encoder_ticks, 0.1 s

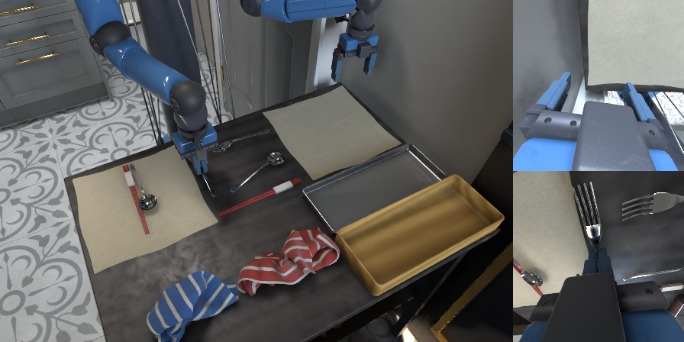R joints -18 2 94 0 -96 -164, 432 -99 28, 0 0 -100, -4 100 0, 7. L joints 37 -4 113 0 -109 -45, 339 413 100, 0 0 -100, -13 -99 0, 94. Torso joints 704. Base. Camera 1102 -251 790, -59 27 -76, 43 90 -1
1839,2072,3114,2048,961,182,7,2473,2005,3334,2048,805,1539,94,704,0,0,2048

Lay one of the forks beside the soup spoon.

1844,2070,3152,2048,923,194,6,2473,2005,3334,2048,805,1539,94,704,0,0,2048
